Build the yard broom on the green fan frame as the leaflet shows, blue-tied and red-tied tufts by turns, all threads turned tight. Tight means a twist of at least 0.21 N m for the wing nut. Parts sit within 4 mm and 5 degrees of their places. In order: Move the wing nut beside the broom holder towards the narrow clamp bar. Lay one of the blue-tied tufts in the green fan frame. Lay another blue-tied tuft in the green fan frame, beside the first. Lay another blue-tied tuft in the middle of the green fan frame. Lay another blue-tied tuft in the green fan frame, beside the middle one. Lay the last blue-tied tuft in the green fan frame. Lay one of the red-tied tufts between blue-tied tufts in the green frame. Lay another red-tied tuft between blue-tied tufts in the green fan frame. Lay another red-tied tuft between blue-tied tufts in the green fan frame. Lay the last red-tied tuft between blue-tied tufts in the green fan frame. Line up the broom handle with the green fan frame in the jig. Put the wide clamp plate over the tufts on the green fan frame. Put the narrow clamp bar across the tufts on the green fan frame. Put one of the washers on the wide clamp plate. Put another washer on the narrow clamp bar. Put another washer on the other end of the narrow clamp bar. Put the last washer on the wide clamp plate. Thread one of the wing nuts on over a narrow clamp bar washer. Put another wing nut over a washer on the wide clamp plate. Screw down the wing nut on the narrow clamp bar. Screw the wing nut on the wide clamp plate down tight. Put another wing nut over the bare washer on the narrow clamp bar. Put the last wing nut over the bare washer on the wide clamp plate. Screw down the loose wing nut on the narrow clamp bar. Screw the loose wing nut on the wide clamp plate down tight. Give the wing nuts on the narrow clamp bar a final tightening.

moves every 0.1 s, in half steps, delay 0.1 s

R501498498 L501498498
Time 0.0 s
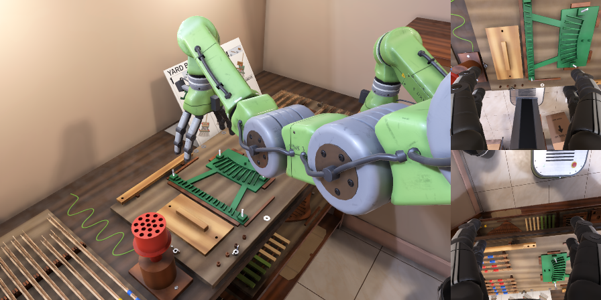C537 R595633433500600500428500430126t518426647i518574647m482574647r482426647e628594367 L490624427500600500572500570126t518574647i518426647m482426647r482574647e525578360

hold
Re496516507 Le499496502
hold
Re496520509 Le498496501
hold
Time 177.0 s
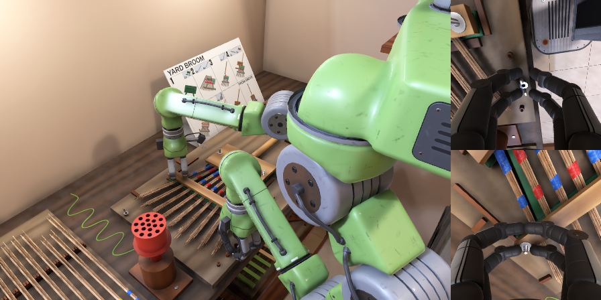C537 R464677458500600500518500402000t518492630i518505630m482513631r482486631e538612435 L509678387500600500565500424009t518512647i518487647m482488646r482513647e547641326

Rt500501499
Rt500498500i500502500m500498499r500502499
R502496499t500492501i500509501m500503500r500498500
R504494499t500489502i500514501m500506500r500495500
R504490499t500491500m500506500
R502478501i500508500
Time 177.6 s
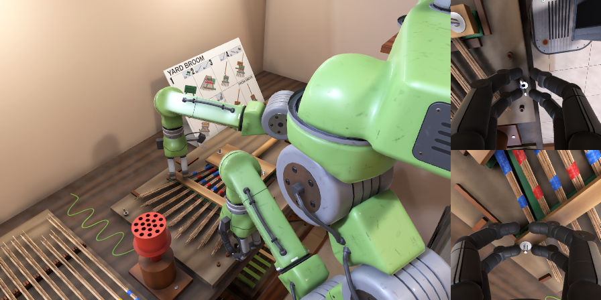C537 R465676458500600500518500402018t518482631i518516631m482517631r482482631e539611435 L509678387500600500565500424009t518512647i518487646m482488646r482513647e547641326

R504464505t500499499i500503500
R517462528500504500500
R529468558500510500500
R542480586500520500500
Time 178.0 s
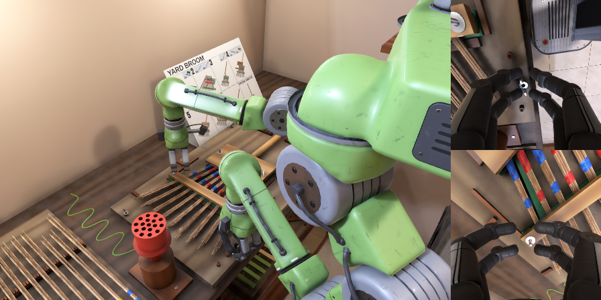C537 R467669464500600500515501401022t518481630i518519631m482519631r482481631e540609438 L509678387500600500565500424009t518512647i518487646m482488646r482513647e547641326

R550492600500526500500
R552498606500528500500
R552498606500528500500
R551502604500526500500
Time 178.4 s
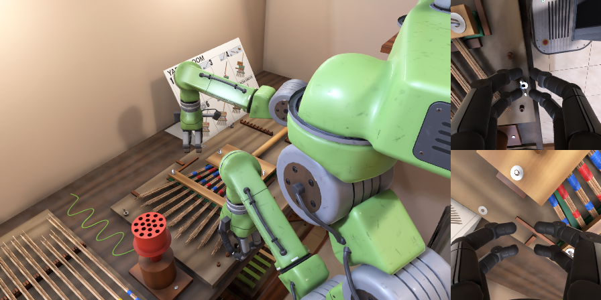C537 R478668486499600500495500400022t518481630i518519631m482519631r482481631e546608447 L509678388500600500565500424009t518512647i518487646m482488646r482513647e547641326

R547508597500524500500e514502548
R534530567502516499500e508516535 Le500492500
R519554536e503524518
R508554512e500526506 Le500496500
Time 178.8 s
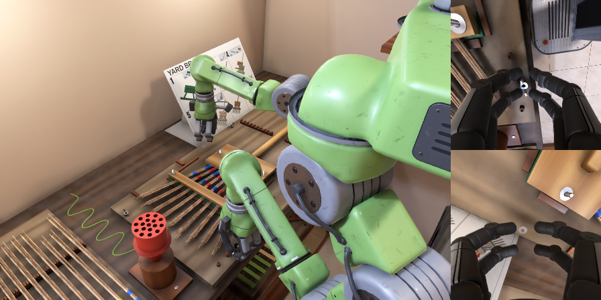C537 R486675501500600500483500401022t518481630i518519631m482519631r482481631e548611455 L509678388500600500565500424009t518512647i518487647m482488646r482513647e548640325

R502540501
R501518498
R501506498
hold
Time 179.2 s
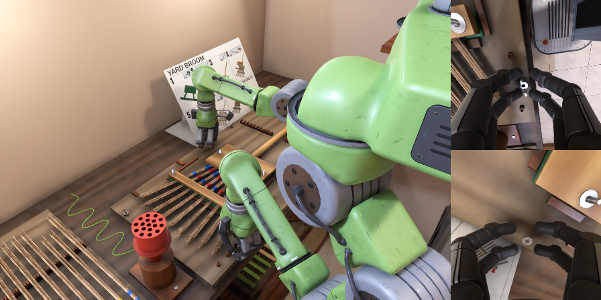C537 R486680501500600500483500401022t518481630i518519631m482519631r482481631e548613455 L509678387500600500565500424009t518512647i518487647m482488646r482513647e548640325

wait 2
R501498498
R501504498
R499514496
R499518498
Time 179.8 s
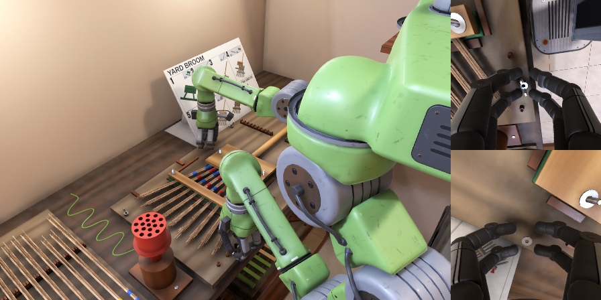C537 R486681501500600500483500401022t518481630i518519631m482519631r482481631e548614455 L509678388500600500565500424009t518512647i518487647m482488646r482513647e548640325

R501514498
R502508499500500500500
R502506499
hold
